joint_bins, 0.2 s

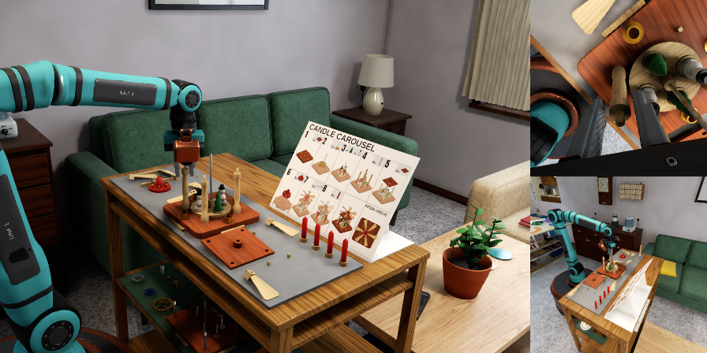R joints -6 -15 116 0 78 122, 503 45 148, 1 0 -100, 90 -45 1, 30. Base. Camera -205 -1133 675, 61 70 -36, 77 -64 4

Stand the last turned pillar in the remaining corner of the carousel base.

128 127 125 128 131 128 69 128 128 128
